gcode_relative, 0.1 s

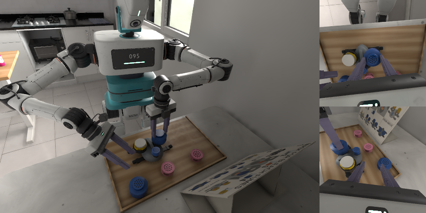R 487 -107 100, 34 63 -69, 88 -48 0, 60. L 383 60 101, 0 0 -100, -23 97 0, 55. Base. Camera 898 -150 673, -74 29 -60, 33 94 5

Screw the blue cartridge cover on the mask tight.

T2 G91 G1 X0.1 Y0.0 Z-0.5 A0.0 B0.0 C2.7 S55.3
